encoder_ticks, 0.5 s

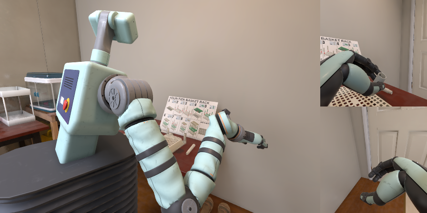R joints 12 37 16 127 32 -91 125, 530 -432 825, 72 19 -66, 30 -95 5, 34, tips 12 16 104, 20 62 105, 5 62 105. L joints 14 39 -36 118 3 -5 76, 437 43 736, 21 -87 -45, -87 5 -50, 12, tips 12 -24 104, 20 -49 105, 6 -48 106. Torso joints 131. Base. Camera -116 -624 1109, 63 74 -24, 77 -64 2
2186,2474,2224,3489,2418,1016,3466,34,12,16,104,20,62,105,5,62,105,2206,2492,1637,3392,2077,1991,2914,12,12,-24,104,20,-49,105,6,-48,106,131,0,0,2048

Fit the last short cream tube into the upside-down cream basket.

2185,2474,2223,3487,2415,1019,3466,34,13,16,104,20,62,105,5,62,105,2201,2409,1636,3420,2189,1785,3067,0,15,-40,99,18,-42,103,5,-41,102,132,0,0,2048
